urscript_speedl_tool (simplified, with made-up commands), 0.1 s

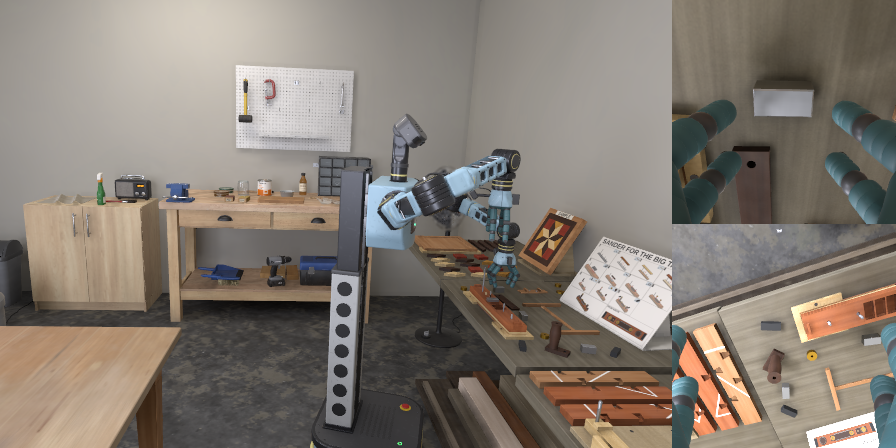R 504 309 1389, 0 100 0, 23 0 97, 112, tips 19 -66 131, 19 66 131, -19 66 131, -19 -66 131. L 706 615 1820, 0 100 0, 99 0 12, 56, tips 19 36 131, 19 -36 131, -19 -36 131, -19 36 131. Base. Camera 660, 1 21 98, 100 -4 0

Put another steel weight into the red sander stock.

right: speedl(in_tool([0.000, 0.000, 0.000, 0.00, 0.00, 0.00]), a=5)
right: rq_move(0)
right: set_thumb([0.000, 0.000, 0.000])
right: set_index([0.000, 0.000, 0.000])
right: set_middle([0.000, 0.000, 0.000])
right: set_ring([0.000, 0.000, 0.000])
left: speedl(in_tool([-0.001, -0.003, 0.038, 0.00, 0.00, 0.00]), a=5)
left: rq_move(126)
left: set_thumb([0.000, 0.000, 0.000])
left: set_index([0.000, 0.000, 0.000])
left: set_middle([0.000, 0.000, 0.000])
left: set_ring([0.000, 0.000, 0.000])
set_base([0.000, 0.000, 0.00])
